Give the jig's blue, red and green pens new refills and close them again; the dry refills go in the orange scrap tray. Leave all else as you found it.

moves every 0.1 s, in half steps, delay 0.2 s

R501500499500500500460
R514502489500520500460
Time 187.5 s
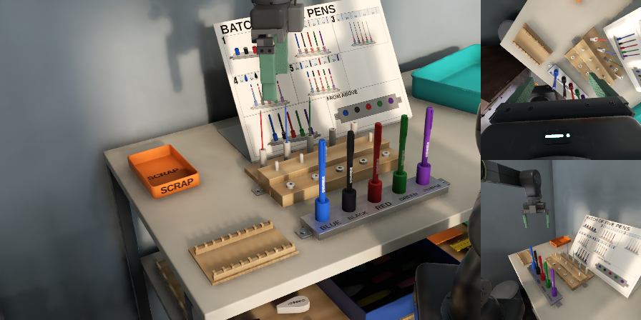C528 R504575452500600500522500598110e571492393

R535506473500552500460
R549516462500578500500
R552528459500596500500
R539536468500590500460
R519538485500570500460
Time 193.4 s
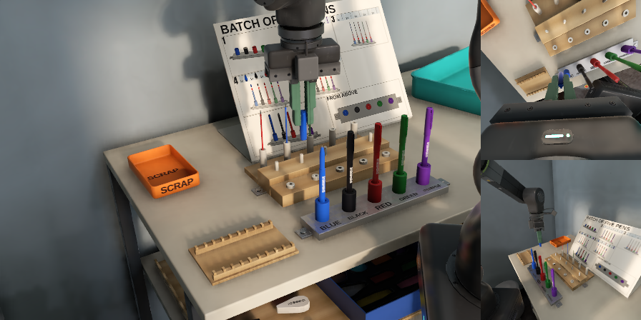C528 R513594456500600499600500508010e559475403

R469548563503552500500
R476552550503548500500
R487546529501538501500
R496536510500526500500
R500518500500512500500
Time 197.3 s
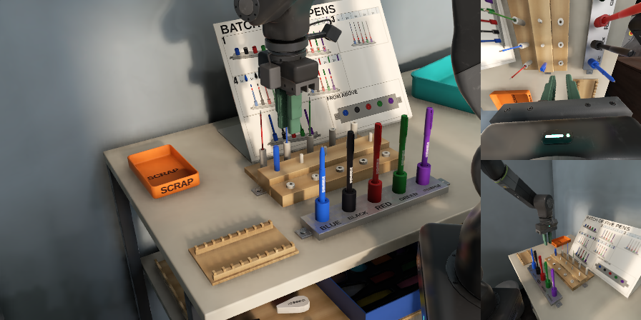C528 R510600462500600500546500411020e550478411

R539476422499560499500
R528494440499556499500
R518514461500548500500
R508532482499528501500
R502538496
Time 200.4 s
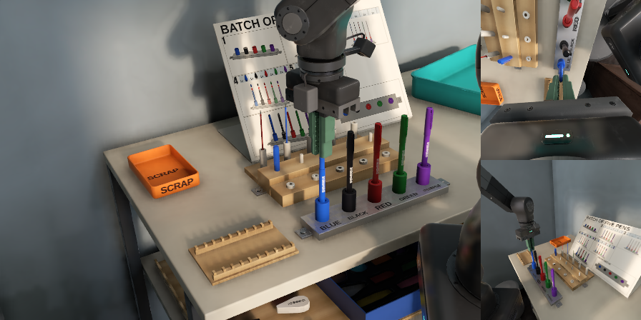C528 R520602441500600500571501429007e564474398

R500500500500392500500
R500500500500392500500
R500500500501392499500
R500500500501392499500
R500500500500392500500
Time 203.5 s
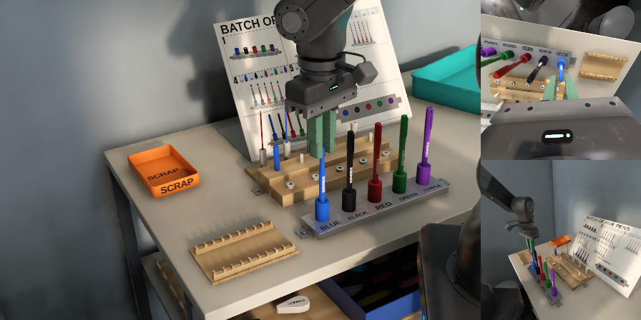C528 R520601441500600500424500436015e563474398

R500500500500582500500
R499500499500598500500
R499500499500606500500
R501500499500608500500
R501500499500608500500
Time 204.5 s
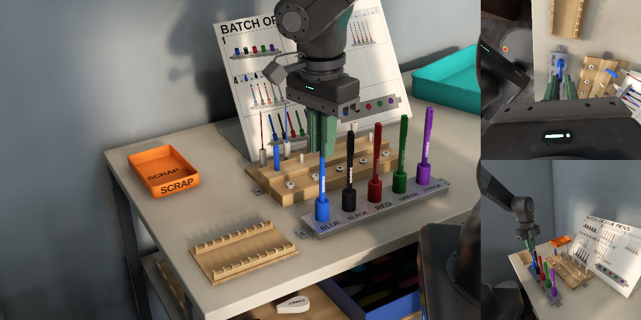C528 R520601441500600500446500584015e564474397

R500500500500608500500
R500500500500608500500
R500500500500610500500
R500498497500610500500
R500498497500608500500
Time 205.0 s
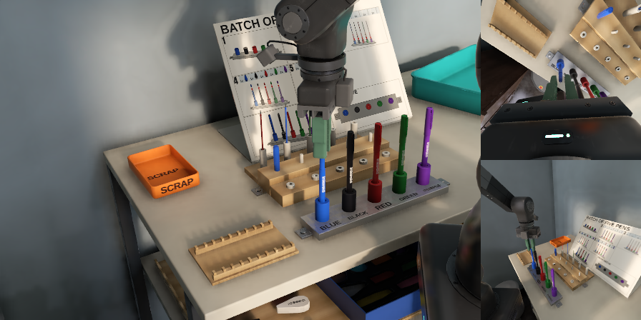C528 R520601441500600500545500589015e564474398

R500500500500608500500
R500500500500608500500
R500500500500608500500
R501500499500608500500
R501500499500608500500
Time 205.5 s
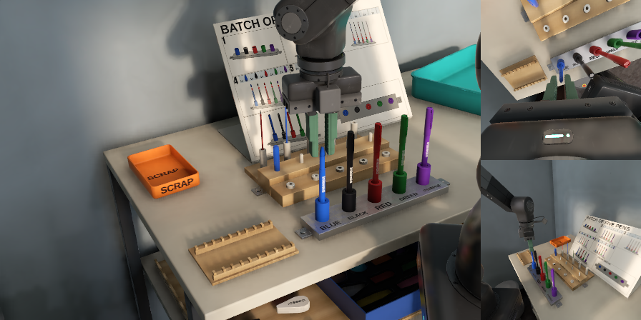C528 R520601441500600500600500506015e564474398

R500500500500608500500
R500498500501608501500
R500498500501608501500
R501500499500608500500
R500500500500602500500
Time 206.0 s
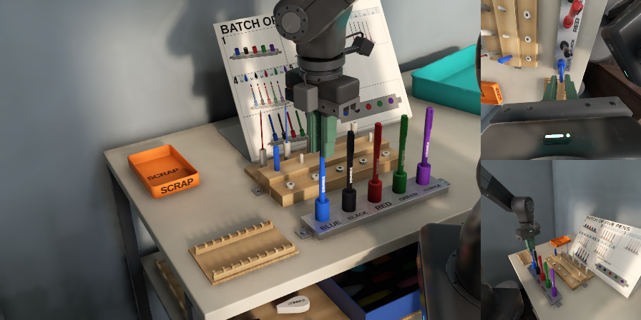C528 R520601441500600500556500417015e564474398

R499500499500588500500
R500500497500560500500
R501500499500526500500
hold
hold
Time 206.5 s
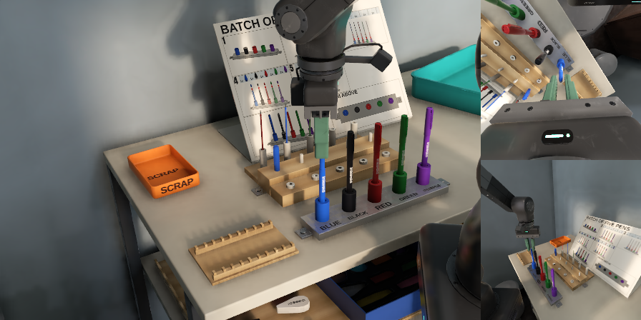C528 R520601441500600500483500401015e563474398

R500498500500498500492
hold
hold
hold
hold
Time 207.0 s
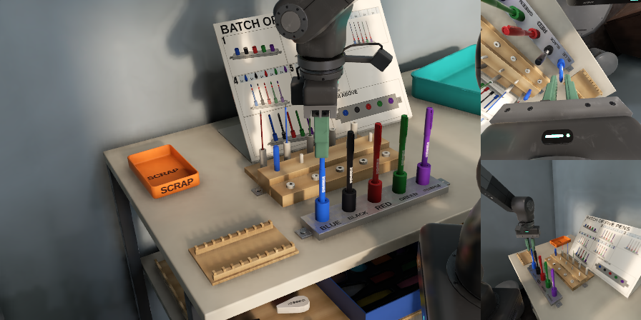C528 R520601441500600500483500401015e564474398

hold
hold
R500500500501480501497
R499500499501448501500
R500500497500420500500
R501500499500402500500
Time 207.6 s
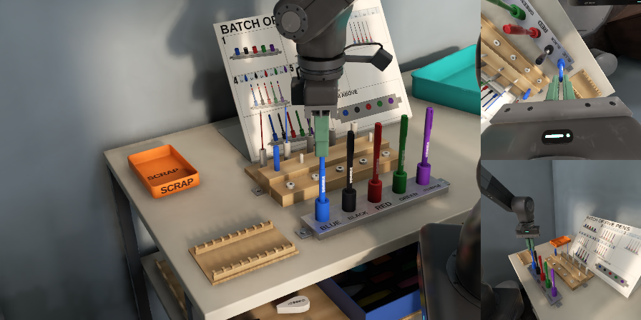C528 R520601441500600500489500401007e564474398

R501500499500394500500
R500500500500392500500
R500500500500392500500
R500500500500392500500
R501500499500390500500
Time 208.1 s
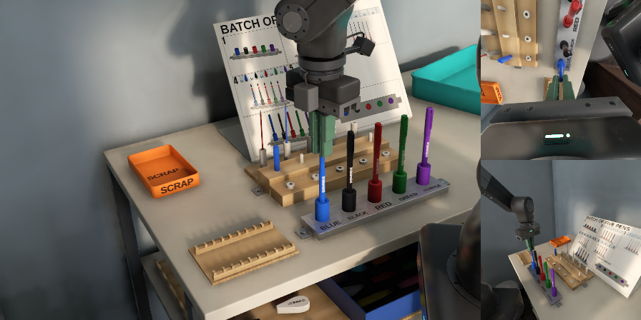C528 R520601441500600500572500430007e564474397

R501500499500390500500
R501500499500392500500
R500500500500392500500
R500500500501392499500
R500500500501392499500
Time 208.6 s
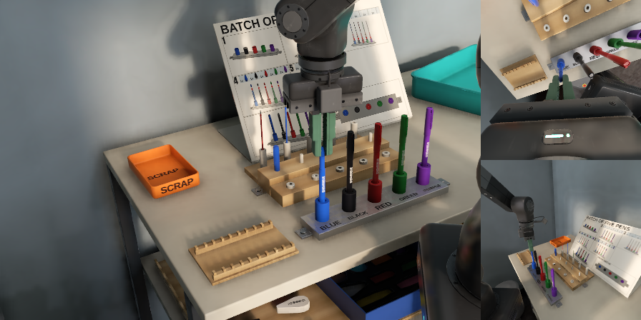C528 R520601441500600500596500527007e564474397

R501500499500392500500
R500500500500392500500
R500500500500392500500
R500500500500392500500
R500500500500392500500
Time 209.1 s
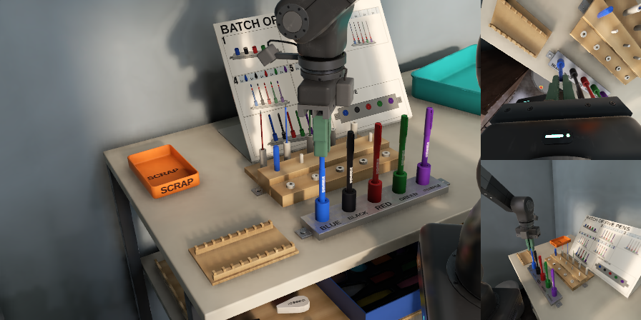C528 R520601441500600500526500597007e564474397

R500500500500390500500
R500500500500390500500
R500500500500392500500
R500500500500392500500
R500500500501392501500
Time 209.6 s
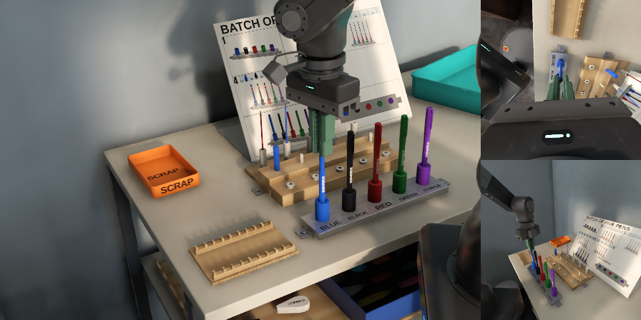C528 R520601441500600500430500571007e564474398

R500500500501392501500
R499500499500392500500
R499500499500400500500
R500500500500412500500
R501500499500440500500
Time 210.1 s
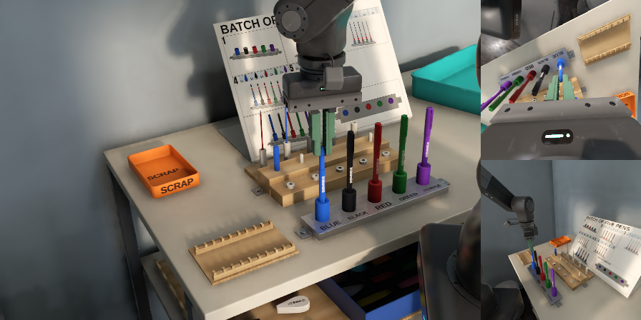C528 R520601441500600500403500476007e564474398

R500500500500474500500
hold
hold
R501500499501502501508
hold
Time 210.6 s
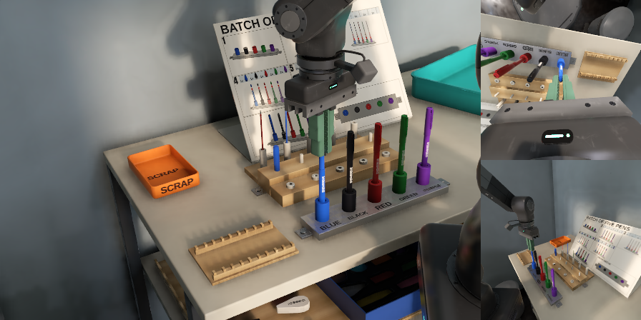C528 R520601441500600500424500435007e564474398

R501500499500500500500
R500500500
hold
R500500500500522500500
R500498500500554500500
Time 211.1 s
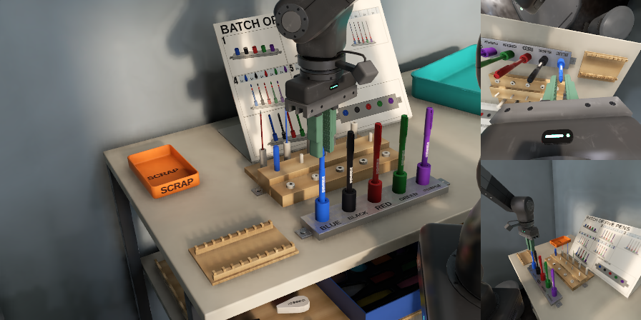C528 R520601441500600500424500436015e564474397

R499498499500580500500
R500500497500598500500
R501500499500606500500
R500500500500608500500
R500500500500608500500
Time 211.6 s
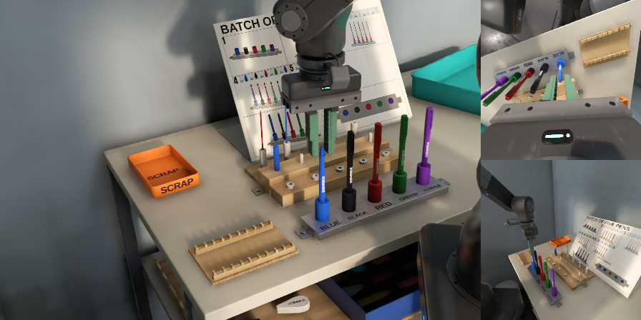C528 R520601441500600500401500486015e564474397

R501500499500608500500
R501500499500608500500
R500498500500608500500
R500498500500608500500
R500500500500608500500
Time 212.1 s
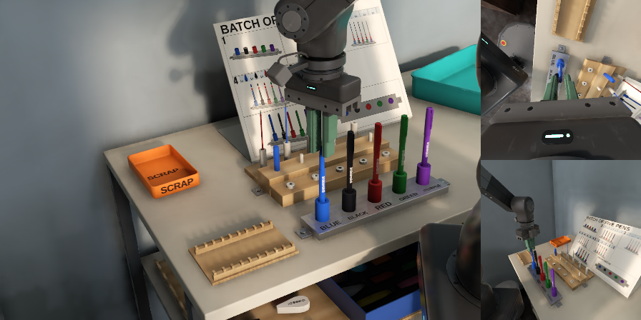C528 R520601441500600500438500578015e564474397

R501500499500608500500
R501500499499608499500
R500500497500610500500
R499500499500610500500
R500498500500608500500
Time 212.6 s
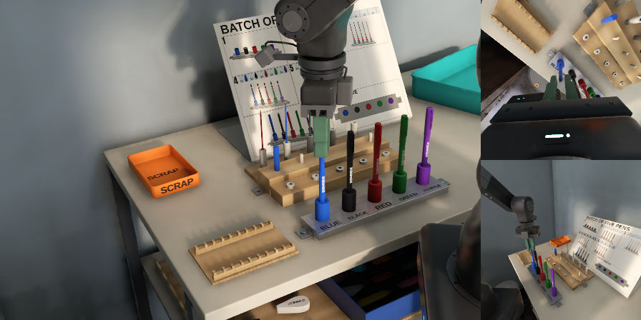C528 R520601441500600500536500593015e564474397

R500500500500608500500
R500500500500608500500
R501500499500608500500
R501500499500608500500
R500500500500608500500
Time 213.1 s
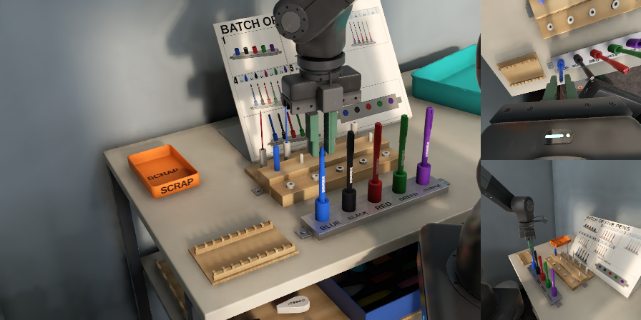C528 R520601441500600500599500516015e564474398

R500498500500608500500
R500498500501608501500
R500500500501608501500
R500500497500608500500
R500500497500602500500
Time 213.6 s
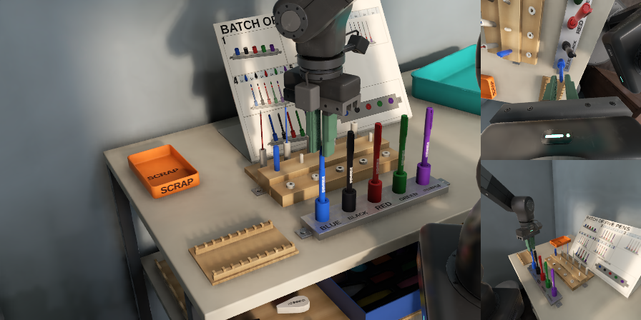C528 R520601441500600500564500424015e564474397

R500500500500588500500
R500500500500560500500
R500498500500526500500
hold
R501500499
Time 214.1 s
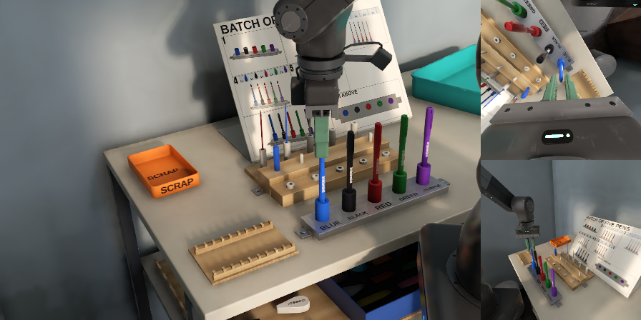C528 R520601441500600500485500401015e564474398

R501500499500498500491
hold
hold
hold
hold
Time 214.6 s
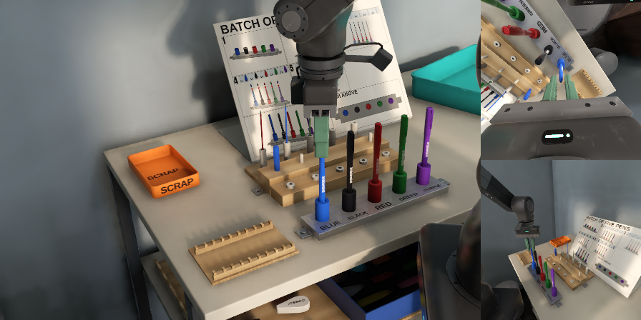C528 R520601441500600500483500401015e564474397

hold
hold
R500500500500480500500
R499500499500448500500
R499500499500420500500
R501500499500402500500
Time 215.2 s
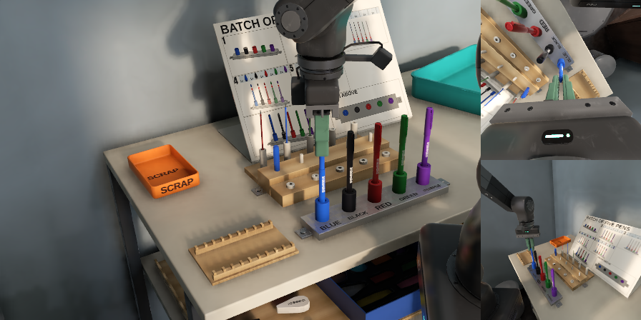C528 R520601441500600500495500400007e564474397

R501500499500394500500
R501500499500392500500
R501500499500392500500
R501500499500392500500
R501500499500390500500
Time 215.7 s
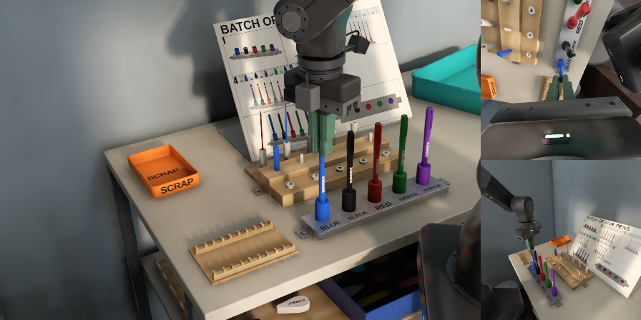C528 R520601441500600500579500438007e564474397

R501500499500390500500
R501500499500392500500
R501500499499392499500
R503500500499392499500
R501500501500392500500
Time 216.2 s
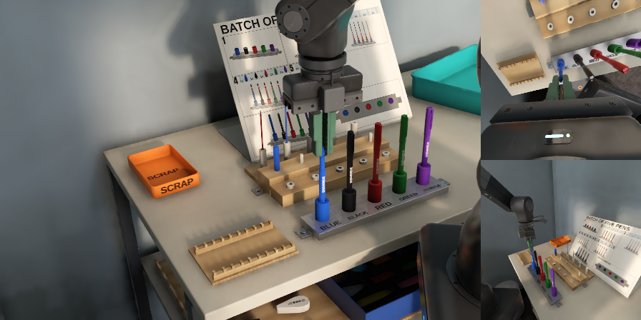C528 R520601441500600500593500537007e564474397

R500500500500392500500
R500500500500392500500
R500500500500392500500
R500500500500392500500
R500500500500392500500
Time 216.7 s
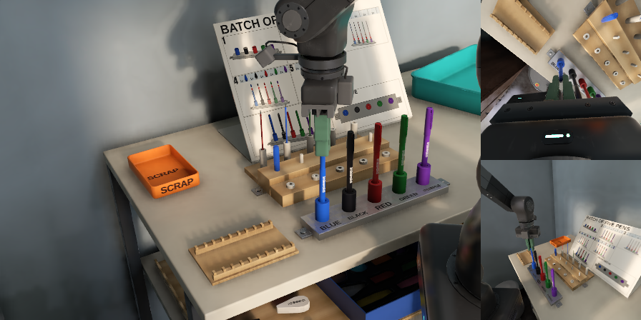C528 R521601441500600500516500599007e564474397

R501500501501392501500
R500500500501390501500
R500498500500390500500
R499498501500392500500
R499498501500392500500
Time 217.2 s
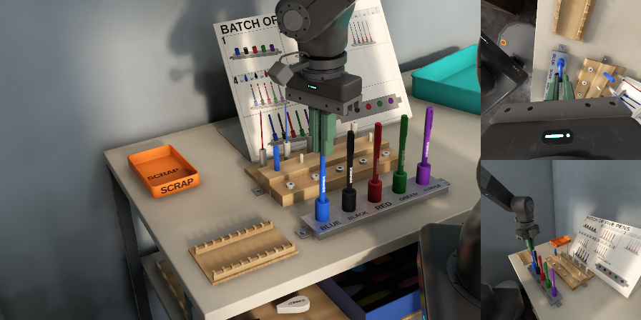C528 R521601441500600500423500563007e564474397

R500498500500392500500
R499500499500392500500
R499500499501400501500
R499500499501412501500
R501470499500440500500
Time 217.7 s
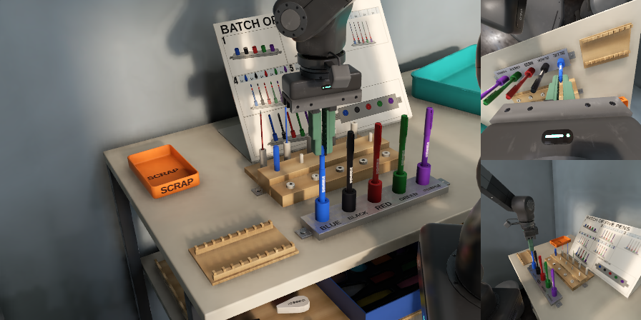C528 R520601441500600500406500467007e564474398

R500424500500474500500
R501424499
R503464497
hold
hold
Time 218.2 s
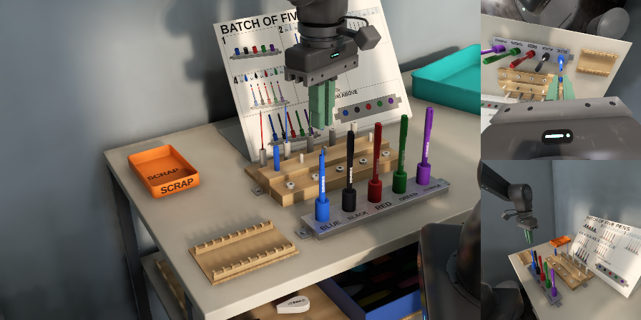C528 R520588441499600500424500435007e573473392

R498504504499506499500
R495516521500530500500
R492534541500558500500
R489548558500584500500
R485556569501600499500
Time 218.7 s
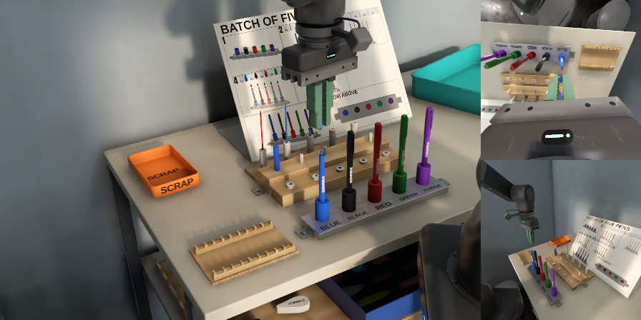C528 R520591445500600500414500448007e571473393

R484560570501604499500
R487564565500606500500
R490568554501606501500
R492572541503604500500
R497574525501596499500
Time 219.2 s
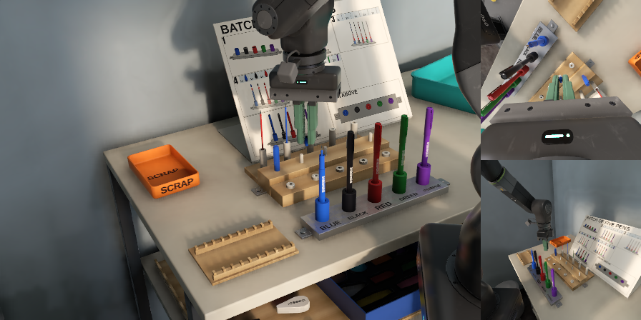C528 R516608463500600499409500541007e551478411

R498570513501584499500
R500556503503550500500
R501540499501516501500
R501524499
R501510499
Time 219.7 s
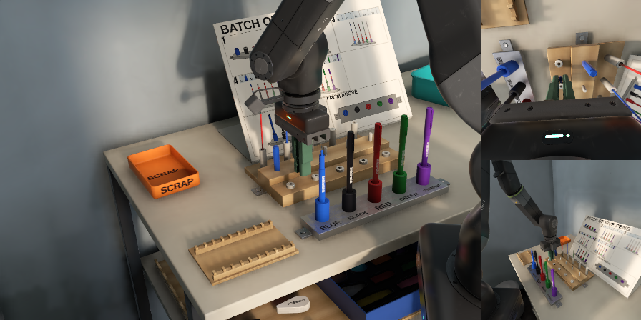C528 R515626468501600500456500590007e537487426

R500502497
R500502497
hold
hold
R501502499500500500508
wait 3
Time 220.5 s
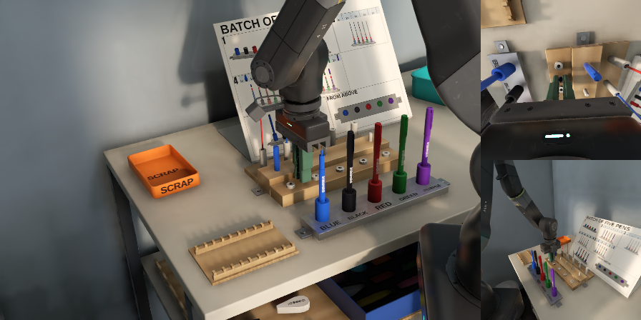C528 R515628468500600500456500590007e535489428

hold
hold
R500488497
R500470497
R502446496500512500500
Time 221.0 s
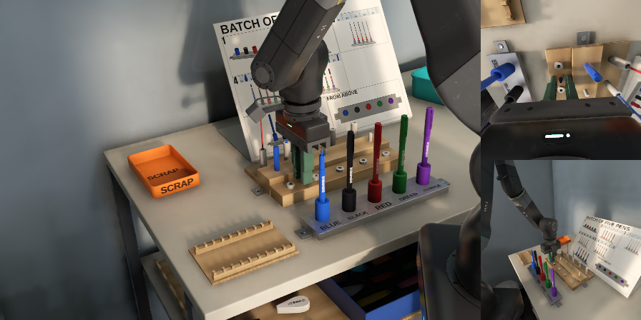C528 R515629468500600500456500590015e535489428

R503426492500534500500
R505416482500550500500
R507414466500560500500
R508420451500564500500
R514430437500564500500
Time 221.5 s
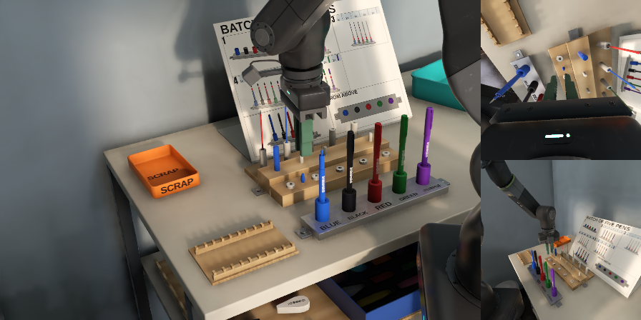C528 R515611465500600500483500599015e545481418

R515444428500560500500
R516456424499554499500
R514478434499548499500
R510504452500542500500
R505526473499532501500
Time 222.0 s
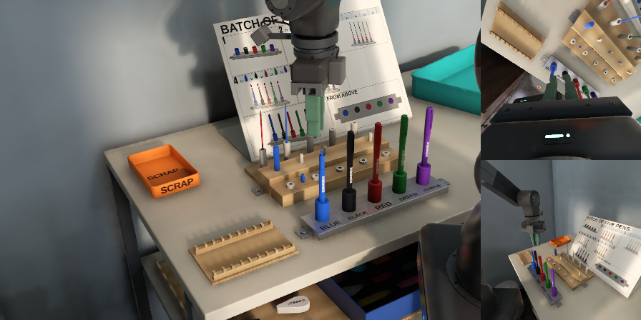C528 R519595447500600501539499592015e564474398

R502538490
R500534497
hold
R500502500500500500500
hold
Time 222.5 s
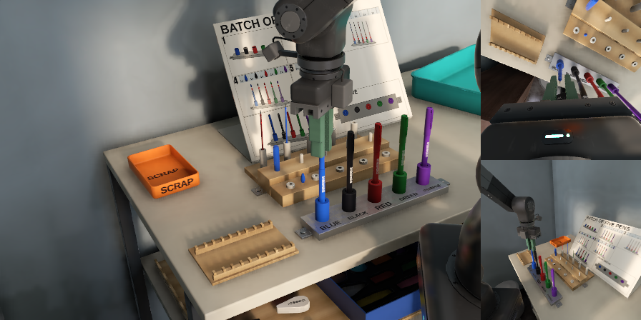C528 R520602442500600500555500583015e563474398

hold
R500500497500500500485
hold
hold
hold
hold
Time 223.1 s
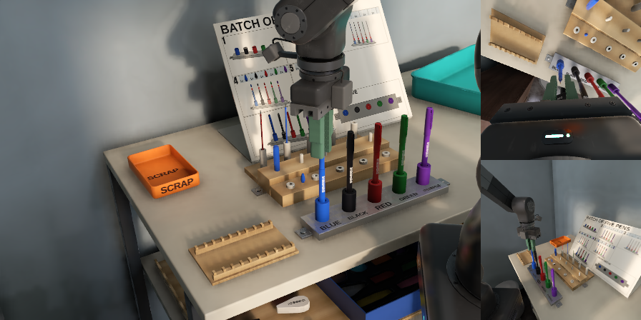C528 R520602442500600500555500583015e563474398

hold
R500482500
R500454500
R500428500
R501412499
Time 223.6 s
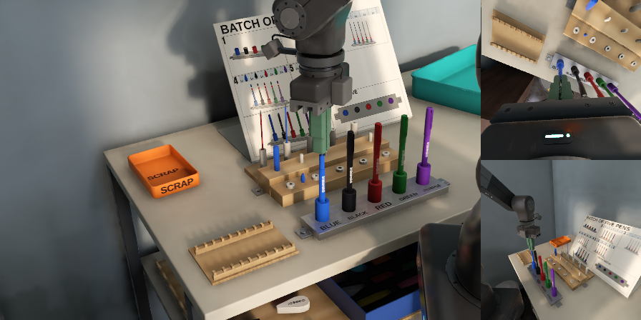C528 R520599442500600500555500583003e564474397

R501406499
R500404500
R490410507503502500500
R474424516507508504500
R451454530511512506500
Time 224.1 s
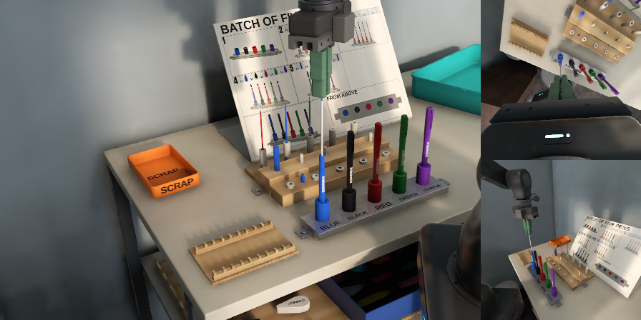C528 R520574442499600501555500583003e580473388

R428490546511512506500
R414514557510512507500
R411522560511512509500
R412522556512512510500
R412520556512510510500
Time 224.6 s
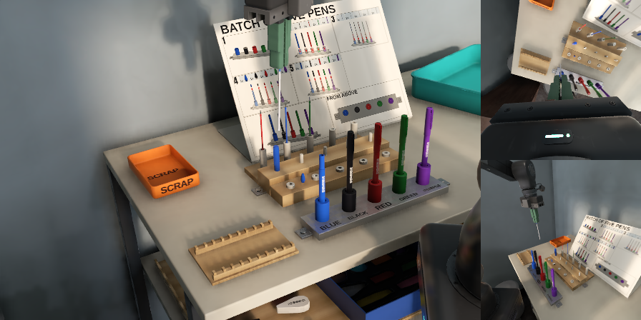C528 R503568453495599510564496576003e573473392

R412520556510510510500
R414522557510512510500
R414522557511512512500
R412522556511510512500
R414522557511510512500
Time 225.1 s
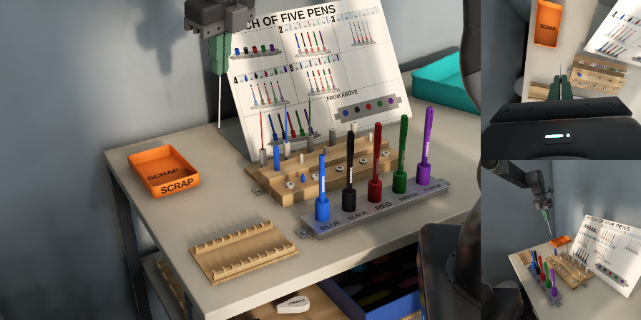C528 R479574469488597520573495568003e552476403

R414522557510512510500
R417528554511512512500
R422542552512512513500
R435558542512512513500
R454572530511512514500
